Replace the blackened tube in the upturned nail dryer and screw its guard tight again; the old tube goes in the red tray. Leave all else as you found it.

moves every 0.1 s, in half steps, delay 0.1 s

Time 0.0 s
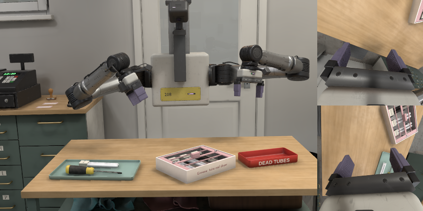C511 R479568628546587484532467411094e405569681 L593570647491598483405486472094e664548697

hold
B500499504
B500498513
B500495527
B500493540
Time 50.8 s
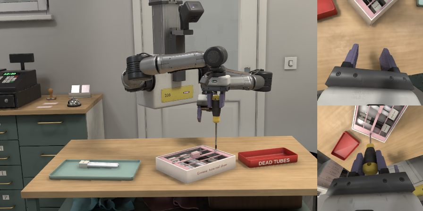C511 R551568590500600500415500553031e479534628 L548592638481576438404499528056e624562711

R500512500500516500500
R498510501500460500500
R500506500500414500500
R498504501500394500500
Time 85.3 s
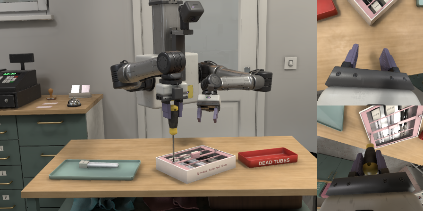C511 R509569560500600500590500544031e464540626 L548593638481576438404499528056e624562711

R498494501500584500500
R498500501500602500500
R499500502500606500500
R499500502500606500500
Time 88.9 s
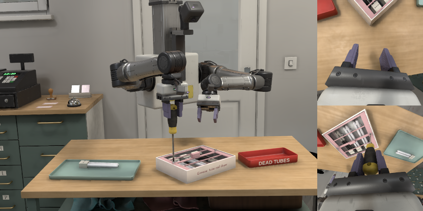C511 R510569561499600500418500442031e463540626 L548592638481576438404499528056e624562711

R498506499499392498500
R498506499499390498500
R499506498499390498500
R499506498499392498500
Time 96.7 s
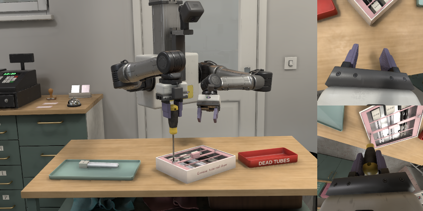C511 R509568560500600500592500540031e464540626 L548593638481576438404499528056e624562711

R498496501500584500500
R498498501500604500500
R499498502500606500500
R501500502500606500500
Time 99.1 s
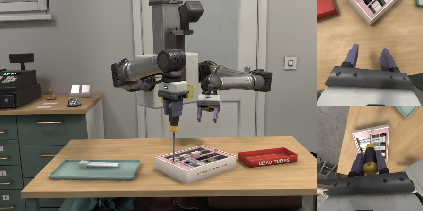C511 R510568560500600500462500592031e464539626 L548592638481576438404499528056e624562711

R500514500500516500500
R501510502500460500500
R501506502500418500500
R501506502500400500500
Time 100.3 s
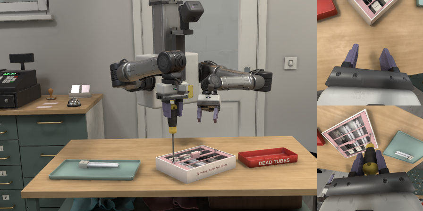C511 R509569561500600500425500434031e463540626 L548592638481576438404499528056e624562711

R498506499500396500500
R499506498500396500500
R498506499499396498500
R498506499499396498500
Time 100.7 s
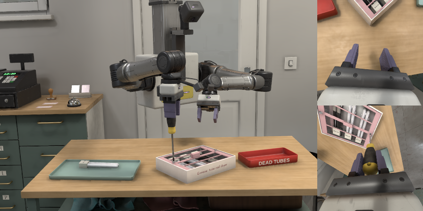C511 R509569561500600501483501402031e463540626 L548592638481576438404499528056e624562711

R499506498499396498500
R499506498498396501500
R502506499498394501500
R499506498499394498500
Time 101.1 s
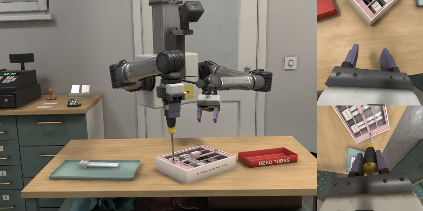C511 R509569561499600500564500423031e463540626 L548592638481576438404499528056e624562711

R499506498499396498500
R501506498500396500500
R501506498500396500500
R502506499500396500500
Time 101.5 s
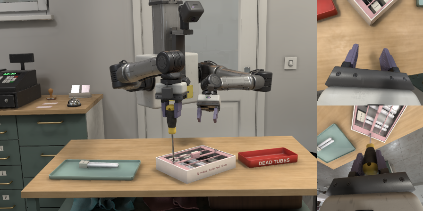C511 R509569560500600500599500489031e464541626 L548592638482576438404499528056e624562711

R502506499500402500500
R502506499500438500500
hold
hold
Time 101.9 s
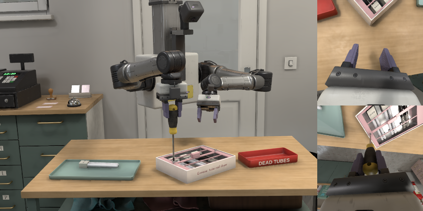C511 R509569560500600500597500525031e464541626 L548592638481576438404499528056e624562711

hold
R500488500500506500506 L513502500504494501497
R498472501500522500500 L529504498509486502500
R501472502499554498500 L548504492514478504500
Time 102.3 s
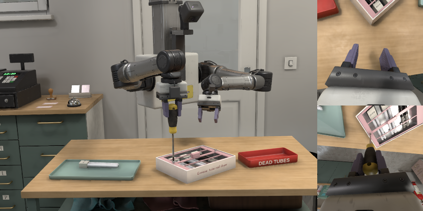C511 R509566560500600500598500518031e465539626 L550593638484578440403498523056e625562712

R500488500500586500500 L561504488516472506500
R498496501500600500500 L568506490518470505500
R499498502500604500500 L571508492519468507497
R499496502500604500500e495490504 L569508492519468507500
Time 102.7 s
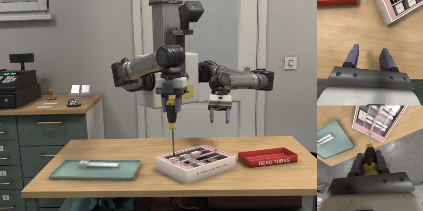C511 R509564560500600500587500450031e465539626 L565594635493585448400492500050e628562715

R496496501500598500500 L568508490518468505497
R485496500501564496500 L566506491518468505500
R467500501502530491500 L566508491519468507497
R440500501504520484500 L566508491519468507500
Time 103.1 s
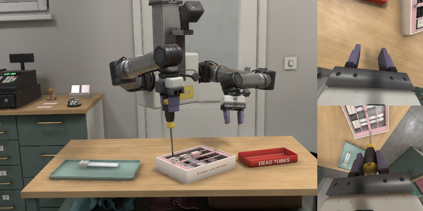C511 R505564561503600500552499415031e460538626 L580596633500592460404489475044e630561716

R416500500506522479500 L567508493519470507497
R404504501506526477500 L567506493518470505500
R403512503505528476500 L566506491518468505497
R404524507507526475500 L564506492519468507500
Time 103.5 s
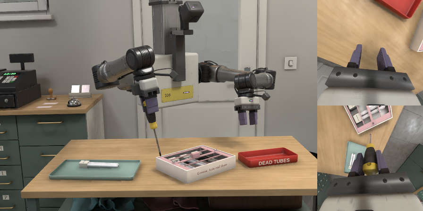C511 R483566561523597502532495405031e439542629 L596597631503597475415489449038e630561716

R405530509507526475500 L565506493519468507497
R405534511505528476500 L567506493518468505500
R403536512505528476500 L566506491518470505497
R403538512505526474500 L564506492518470505500
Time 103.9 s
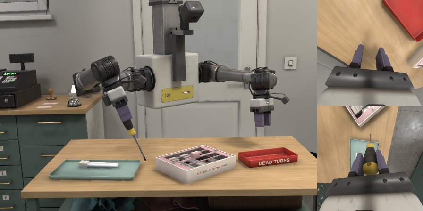C511 R465572563539592500513495401031e419550637 L609599630502599488428494431032e628560714

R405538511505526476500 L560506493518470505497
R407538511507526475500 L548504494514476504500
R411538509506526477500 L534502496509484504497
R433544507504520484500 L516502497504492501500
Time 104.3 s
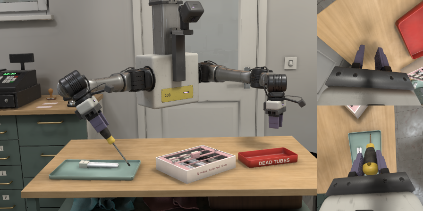C511 R445581566555584495493498400031e405555648 L619600629500600499441499419026e623559711

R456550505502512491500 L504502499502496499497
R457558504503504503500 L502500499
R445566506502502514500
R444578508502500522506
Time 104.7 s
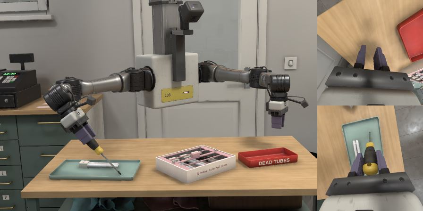C511 R434593567554584493487500401032e400558652 L620600628500600500443500418023e623559710

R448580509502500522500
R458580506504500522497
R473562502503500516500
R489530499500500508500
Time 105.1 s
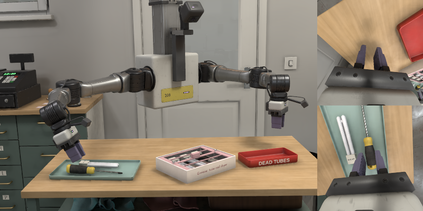C511 R425609568541591495487500401028e400560652 L620600629500600500443500418023e623559710

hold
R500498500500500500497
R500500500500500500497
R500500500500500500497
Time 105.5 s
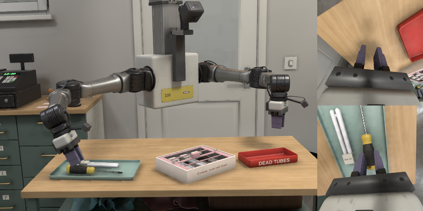C511 R425610568540592495487500401021e400560652 L620600629500600500443500418023e623559710

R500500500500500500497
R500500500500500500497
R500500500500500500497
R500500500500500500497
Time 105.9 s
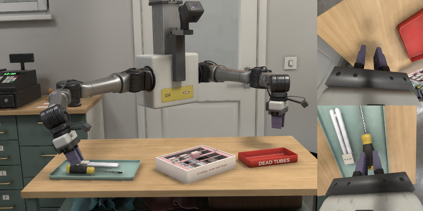C511 R425610568540592495487500401015e400560652 L620600629500600500443500418023e623559710

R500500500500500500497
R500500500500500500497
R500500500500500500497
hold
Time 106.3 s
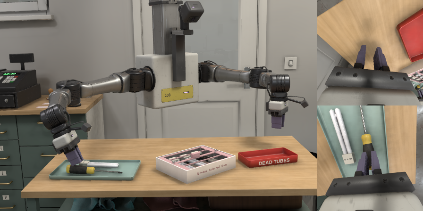C511 R425610568540592495487500401008e400560652 L620600629500600500443500418023e623559710

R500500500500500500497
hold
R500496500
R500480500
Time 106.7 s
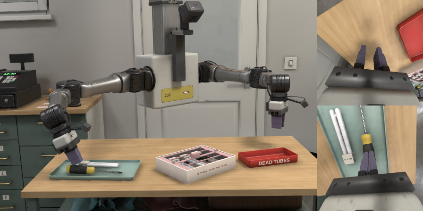C511 R425610568540592495487500401000e400560652 L620600629500600500443500418023e623559710

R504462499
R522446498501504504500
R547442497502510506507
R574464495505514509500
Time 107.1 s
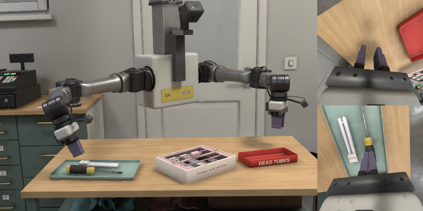C511 R431599568537593494482500402000e400558652 L620600629500600500443500418023e623559710

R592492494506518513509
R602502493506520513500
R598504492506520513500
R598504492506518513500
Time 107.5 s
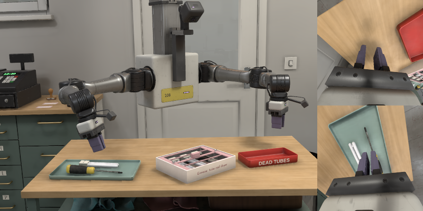C511 R450599566527596493469502405008e407558645 L620600629500600500443500418023e623559710

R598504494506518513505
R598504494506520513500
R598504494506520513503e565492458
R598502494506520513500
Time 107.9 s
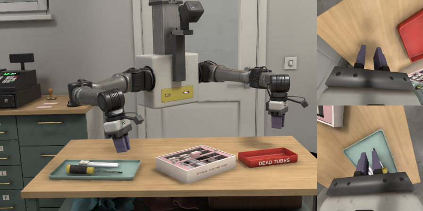C511 R474600565515599495454503411016e420558636 L620600629500600500443500418023e623559710

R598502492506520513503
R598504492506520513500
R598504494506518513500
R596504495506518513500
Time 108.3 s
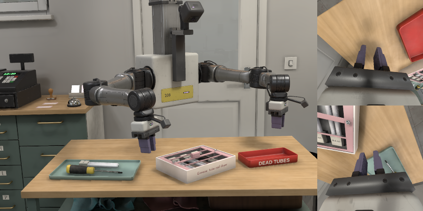C511 R493600563506600498443502418019e439557628 L620600629500600500443500418023e623559710

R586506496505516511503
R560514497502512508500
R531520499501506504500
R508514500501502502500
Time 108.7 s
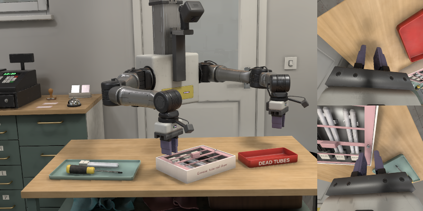C511 R507603563500600500435500424022e454558625 L620600629500600500443500418023e623559710

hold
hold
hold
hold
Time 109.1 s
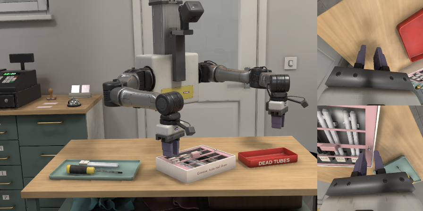C511 R507604562500600500435500424022e455558625 L620600629500600500443500418023e623559710

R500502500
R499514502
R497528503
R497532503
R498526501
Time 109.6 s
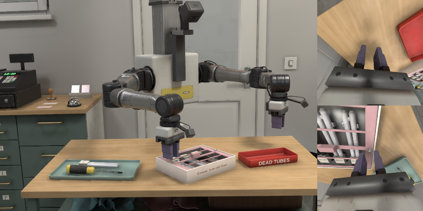C511 R507608563500600500435500424022e454560625 L620600629500600500443500418023e623559710

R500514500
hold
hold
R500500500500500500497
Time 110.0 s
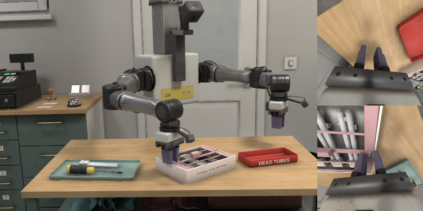C511 R507610563500600500435500424022e454561625 L620600629500600500443500418023e623559710

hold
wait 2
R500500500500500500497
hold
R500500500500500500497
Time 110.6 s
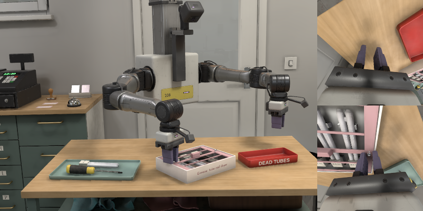C511 R507610563500600500435500424016e454561625 L620600629500600500443500418023e623559710

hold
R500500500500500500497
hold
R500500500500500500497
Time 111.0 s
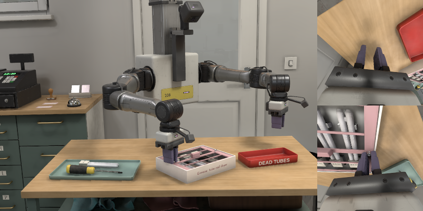C511 R507610563500600500435500424010e454561625 L620600629500600500443500418023e623559710

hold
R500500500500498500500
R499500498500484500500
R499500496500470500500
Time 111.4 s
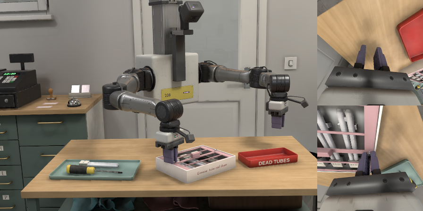C511 R507610563500600500437500422008e454561625 L620600629500600500443500418023e623559710

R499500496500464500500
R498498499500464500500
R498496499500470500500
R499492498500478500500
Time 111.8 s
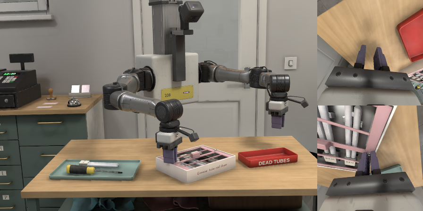C511 R506610562500600500459500409008e454561625 L620600629500600500443500418023e623559710

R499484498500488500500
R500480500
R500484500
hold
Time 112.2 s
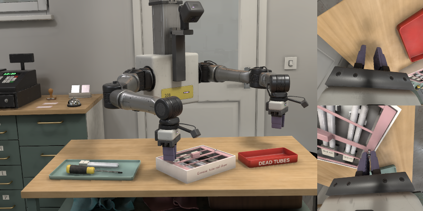C511 R506607562500600500466500406008e454559625 L620600629500600500443500418023e623559710

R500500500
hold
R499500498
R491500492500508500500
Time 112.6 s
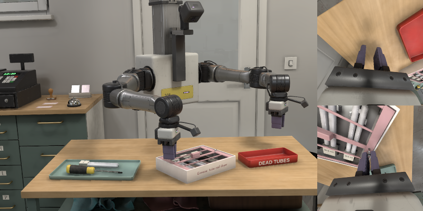C511 R506606562500600500465500406008e454559625 L620600629500600500443500418023e623559710

R481498487500516500500
R469498480500526500500
R461498474500534500500
R456504471500538500500
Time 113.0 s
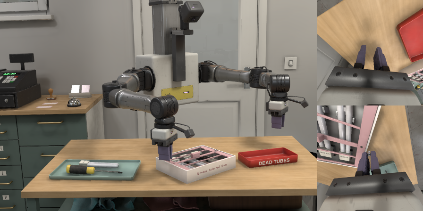C511 R499606557500600500446500416008e454559625 L620600629500600500443500418023e623559710

R461518474500536500500
R477548484500522500500
R492572494
R500562500
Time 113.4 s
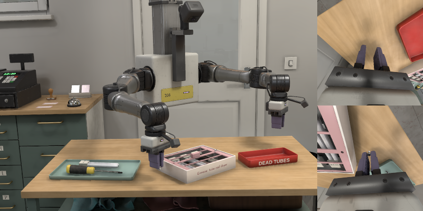C511 R494615554500600500435500424008e455564625 L620600629500600500443500418023e623559710

R500536500498500501514
R499512498
R500502500500500500500
hold
